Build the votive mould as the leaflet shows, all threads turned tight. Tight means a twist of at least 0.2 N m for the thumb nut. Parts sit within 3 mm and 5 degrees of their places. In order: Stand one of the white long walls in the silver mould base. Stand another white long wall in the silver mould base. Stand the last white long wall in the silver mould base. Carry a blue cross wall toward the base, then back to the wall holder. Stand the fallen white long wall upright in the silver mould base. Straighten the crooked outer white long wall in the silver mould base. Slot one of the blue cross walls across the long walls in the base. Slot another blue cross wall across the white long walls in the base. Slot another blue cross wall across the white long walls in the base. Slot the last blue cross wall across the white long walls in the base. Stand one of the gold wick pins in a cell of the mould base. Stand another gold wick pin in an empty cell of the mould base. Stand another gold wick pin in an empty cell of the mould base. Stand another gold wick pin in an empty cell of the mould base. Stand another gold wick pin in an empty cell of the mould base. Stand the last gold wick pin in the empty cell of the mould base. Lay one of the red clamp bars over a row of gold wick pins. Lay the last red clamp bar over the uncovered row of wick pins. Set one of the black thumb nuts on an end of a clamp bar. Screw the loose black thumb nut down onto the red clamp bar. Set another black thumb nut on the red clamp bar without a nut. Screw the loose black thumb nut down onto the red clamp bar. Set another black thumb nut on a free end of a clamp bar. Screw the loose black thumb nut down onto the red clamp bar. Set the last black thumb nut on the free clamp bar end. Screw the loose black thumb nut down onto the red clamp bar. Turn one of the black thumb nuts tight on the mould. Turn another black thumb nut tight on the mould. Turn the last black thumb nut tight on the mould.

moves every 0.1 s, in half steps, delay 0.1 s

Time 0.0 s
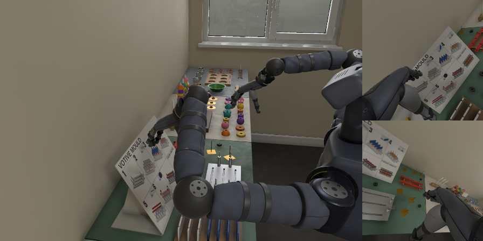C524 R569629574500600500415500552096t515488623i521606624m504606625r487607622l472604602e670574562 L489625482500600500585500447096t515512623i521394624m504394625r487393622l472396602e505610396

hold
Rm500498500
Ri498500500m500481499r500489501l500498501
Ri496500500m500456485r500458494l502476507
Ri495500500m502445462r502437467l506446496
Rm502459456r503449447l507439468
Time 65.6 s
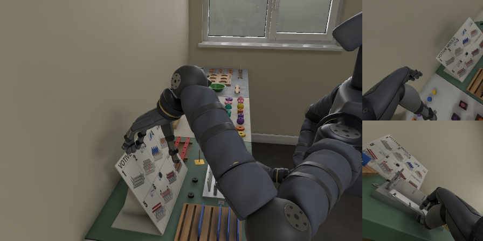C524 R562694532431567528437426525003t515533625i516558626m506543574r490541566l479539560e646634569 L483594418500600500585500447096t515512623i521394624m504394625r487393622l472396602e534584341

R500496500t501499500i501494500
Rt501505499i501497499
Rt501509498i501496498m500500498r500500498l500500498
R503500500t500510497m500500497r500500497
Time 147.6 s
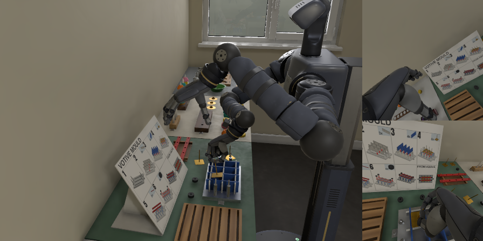C524 R532671526487590458425518564000t518538606i519552608m507545564r490542557l478541552e557634609 L504594465500600500598500482096t515512623i521394624m504394625r487393622l472396602e580584413

R497506508
R498508504
R501512499503500500500
R503516495505500503500
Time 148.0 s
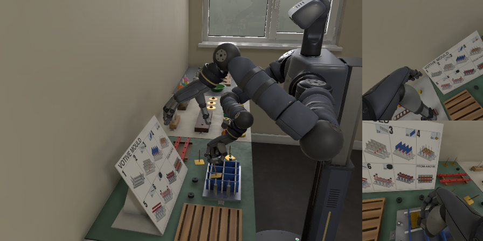C524 R532673527487590459425518563000t518538606i519552608m507545564r490542557l478541552e557635610 L504594465500600500598500482096t515512623i521394624m504394625r487393622l472396602e580584413

R508520491509500508500
R509524489515500511500e508512466
R509528489515500511500e518524466
R508530491515500511500e524530470
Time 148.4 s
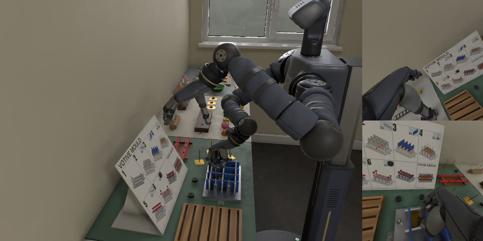C524 R533678525481593467424507565000t518538606i519552608m507545564r490542557l478541552e559638604 L504594465500600500598500482096t515512623i521394624m504394625r487393622l472396602e580584413

R505528493511500509500e523526477
R504522496509500508500e518520481
R501516499e515518490
R501510499e513516497
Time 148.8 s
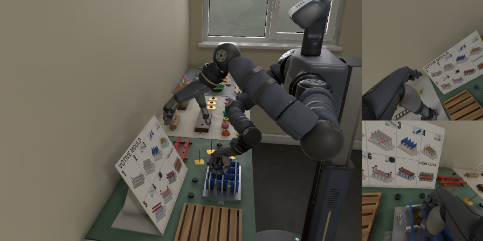C524 R533683525476594474424499565000t518538606i519552608m507545564r490542557l478541552e563642600 L504594465500600500598500482096t515512623i521394624m504394625r487393622l472396602e580584413

R500504500e508508500
hold
hold
hold
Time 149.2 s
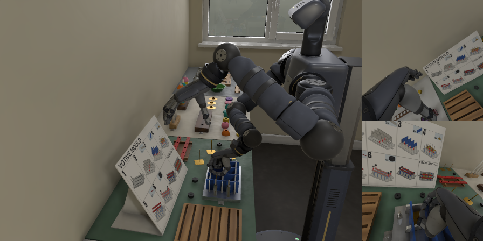C524 R533684525476594474424499565000t518538606i519552608m507545564r490542557l478541552e564643601 L504594465500600500598500482096t515512623i521394624m504394625r487393622l472396602e580584413

Rt501502499i500498499
Rt501500500i500499500e507508499
Rt500498500i500502500
Rt500497500i500503500
Rt500496500i500504499
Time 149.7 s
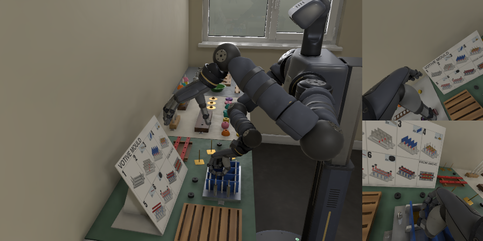C524 R533684525476594474424499565000t518536606i519554608m507545564r490542557l478541552e565644601 L504594465500600500598500482096t515512623i521394624m504394625r487393622l472396602e580584413

Rt500494502i499507500m500499502r500500502l500500502
Rt500496501i499506500m500499505r500500503
Rt500499500m500500506r500499504l501497503
Rt500501499m500500506r500500504l501498503
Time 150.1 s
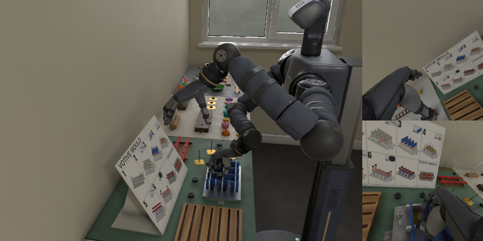C524 R533683525476594474424499565006t518531607i518561608m507544568r490542560l478541554e565644601 L504594465500600500598500482096t515512623i521394624m504394625r487393622l472396602e580584413

Rm500500505l500500503
Rr500500502l500500503e506506498
Rr499500502
R500492500m500500501e509508498
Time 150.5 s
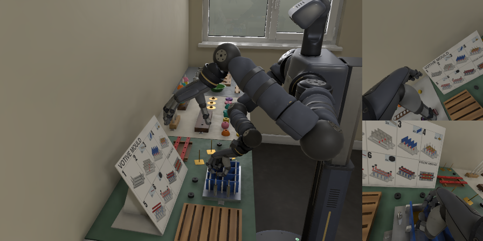C524 R533683525476594474424499565006t518532606i518561608m507544573r490542564l479539558e566645600 L504594465500600500598500482096t515512623i521394624m504394625r487393622l472396602e580584413

R500478500r500499501l500500501e503502497
R498466504501500499500r500499501e492492500
R489456512
R473454530503500497500r500499501e472472520
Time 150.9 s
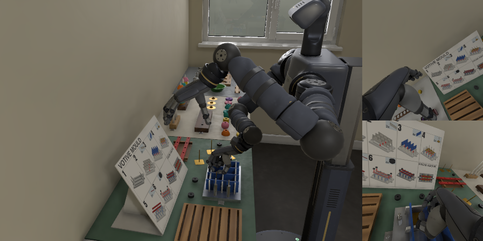C524 R533678525477594475424499565006t518532606i518561608m507544574r490541565l478539559e565644601 L504594465500600500598500482096t515512623i521394624m504394625r487393622l472396602e580584413

R453460553504502496500e468464542
R439468570506502495500e473464556
R433474578506500495500e481468563
R430478581506500495500e485470564
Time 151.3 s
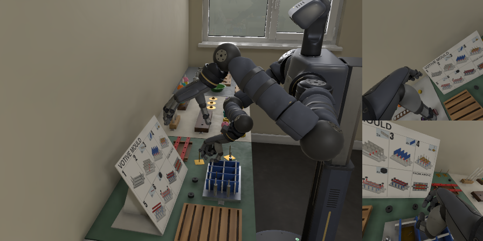C524 R523670537480595478424499565006t518532606i518561608m507544574r490540566l478539559e559637612 L504594465500600500598500482096t515512623i521394624m504394625r487393622l472396602e580584413

R427482581507502493500e489470563
R427486581507502493500e492470558
R429486579506500495500e494468556
R429488582506500495500e496470552
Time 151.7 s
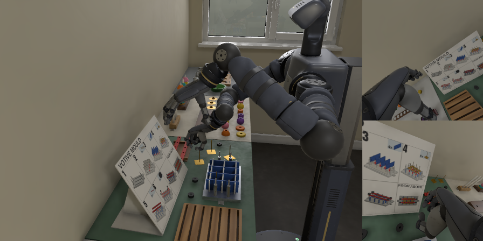C524 R508667555484597483425499566006t518532606i518561608m507544574r490540566l478539559e558630624 L504594465500600500598500482096t515512623i521394624m504394625r487393622l472396602e580584413

R429488582506500495500e497470545
R429492582506502495500e499470541
R429494582506502495500e498470534
R427496581507500496500e497472530
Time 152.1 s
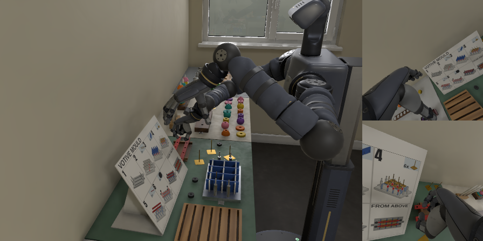C524 R493665572489598487425500566006t518532606i518561608m507544574r490540566l478539559e557624633 L504594466500600500598500482096t515512623i521394624m504394625r487393622l472396602e580584413

R427496581507500496500
R429498582506502495500
R430502581506502495500
R430506581507500496500
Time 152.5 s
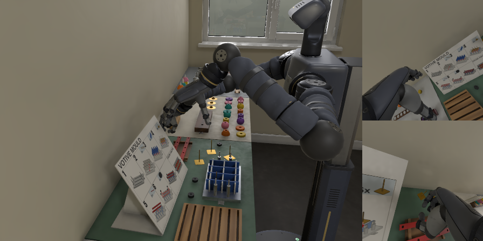C524 R478664590493599492426500567006t518532606i518561608m507544574r490540566l478539559e556619637 L504594465500600500598500482096t515512623i521394624m504394625r487393622l472396602e580584413

R429510579506500495500
R430518578506502495500
R433532573507502496500e485484474
R447548558507500496500
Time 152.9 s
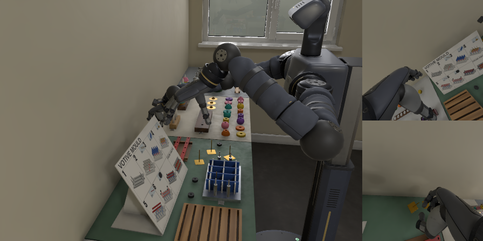C524 R464668608497600496426501567006t518532606i518561608m507544574r490540566l478539559e553615633 L504594465500600500598500482096t515512623i521394624m504394625r487393622l472396602e580584413

R464558538506500498500
R483560517504500499500
R495550507
R500530500503500500500
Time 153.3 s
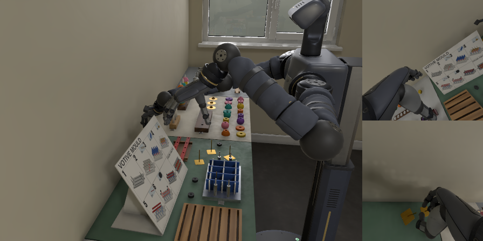C524 R457679616500600500426500567006t518532606i518561608m507544574r490540566l478539559e551617626 L504594465500600500598500482096t515512623i521394624m504394625r487393622l472396602e580584413

R501514499
R500504497500500500500
hold
hold
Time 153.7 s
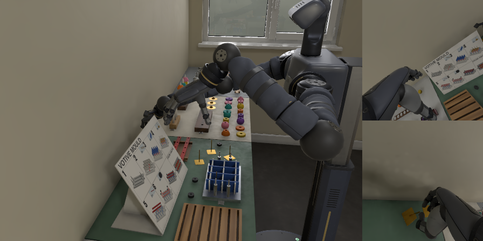C524 R457682616500600500426500567006t518532606i518561608m507544574r490540566l478539559e551618625 L504594465500600500598500482096t515512623i521394624m504394625r487393622l472396602e580584413

hold
R501504501500502500500
R500512503500504500500
R500520503500504500500
R500524500t500504500i500496500
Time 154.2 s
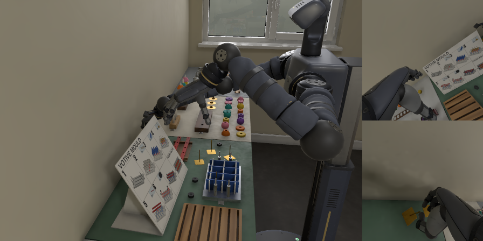C524 R457683616500600500427500568006t518532606i518561608m507544574r490540566l478539559e551619623 L504594465500600500598500482096t515512623i521394624m504394625r487393622l472396602e580584413

R501522501t500505500i500495500
R500516500i501495500
R500508500i501495500
Ri501495500
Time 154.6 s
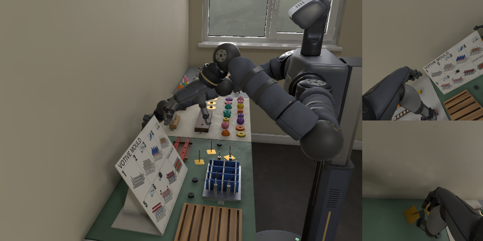C524 R457688616500600500427500569000t518537606i519557608m507544574r490540566l478539559e551620621 L504594465500600500598500482096t515512623i521394624m504394625r487393622l472396602e580584413

Rt500501500i500495500
Rt500498500i500499499
Rt500501498i500498498m500500499r500500499l501500499
Rt501503498i501497498m500500497r500500497l501500497
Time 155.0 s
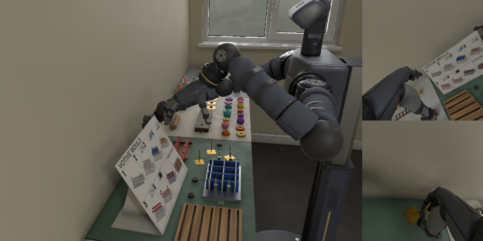C524 R457688616500600500427500569000t518536607i519553608m507544574r490540566l478539559e551620621 L504594465500600500598500482096t515512623i521394624m504394625r487393622l472396602e580584413

R500498500
R500486500t500504499m500500497r500500497l501500497
R501468499500496500500i500497499m500500497r500500497l500500498
R504442496500488497500m500500497l500500498
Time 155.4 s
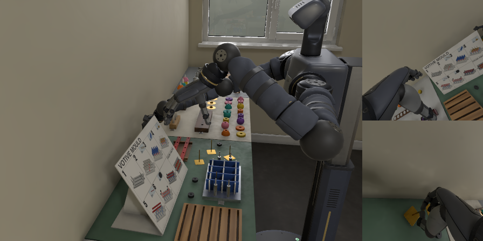C524 R457686616500600500427500569000t518537606i520552608m507544570r490540562l479539556e551619623 L504594465500600500598500482096t515512623i521394624m504394625r487393622l472396602e580584413

R512420489500480497500i500496498m500500497r500500497l500500498e505470557
R529414472500474497500m500500497l501501498
R548426455500472497500
R562442437500472494500t501504498m500500497r500501499l500501499
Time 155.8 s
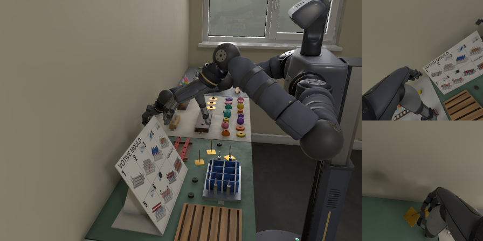C524 R461670611501600501418501557000t517537606i519552608m507544567r490540559l479540553e554614635 L504594466500600500598500482096t515512623i521394624m504394625r487393622l472396602e580584413

R571458429500472494500
R575470422500472494500e514498528
R578480422500472494500r500501499l500501499e509498519
R578486422499472496500e506504510
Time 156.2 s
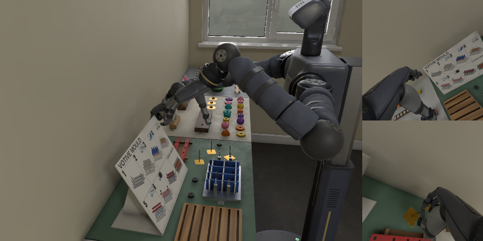C524 R476661596504600502408503539000t517537606i519552608m507544564r490540559l479541553e557614642 L504594465500600500598500482096t515512623i521394624m504394625r487393622l472396602e580584413

R578492420499472496500e503508500
R578494420500472494500r499501499e499508493
R578496420502472496500e496506490
R578498420502472496500
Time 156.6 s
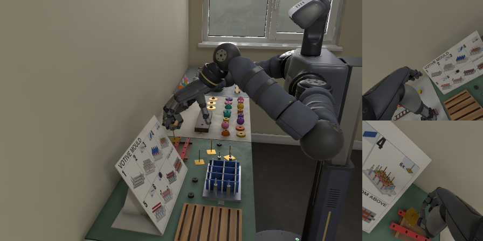C524 R492659579506600504402505519000t517537606i519552608m507544564r490542557l478541552e557615641 L504594465500600500598500482096t515512623i521394624m504394625r487393622l472396602e580584413

R578500420500472494500
R577502421499472496500
R578504422500472497500
R580506421502472496500e487508461
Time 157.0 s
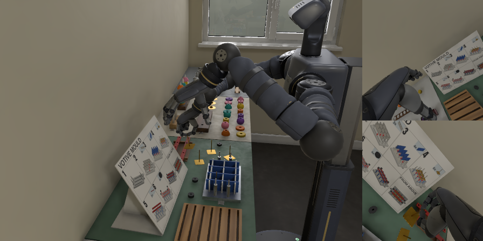C524 R509660562507600505400507498000t517537606i519552608m507544564r490542557l478541552e556619636 L504594465500600500598500482096t515512623i521394624m504394625r487393622l472396602e580584413

R578506422500472494500e486506457
R575510422500472494500e488512454
R574514424500474497500e490516450
R565518434500476497500
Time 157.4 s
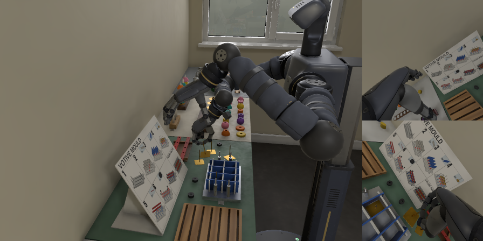C524 R525662545509599508403511478000t517537606i519552608m507544564r490542557l478541552e553621626 L504594465500600500598500482096t515512623i521394624m504394625r487393622l472396602e580584413

R551522452500482497500
R530524473500488497500
R510522491
R501514499499498499500
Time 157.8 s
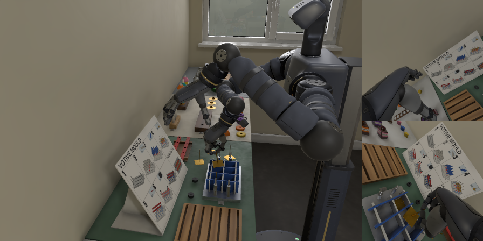C524 R534666536509599510406512467000t517537606i519552608m507544564r490542557l478541552e553624621 L504594465500600500598500482096t515512623i521394624m504394625r487393622l472396602e580584413

R500506500
hold
hold
R499500501501502501500
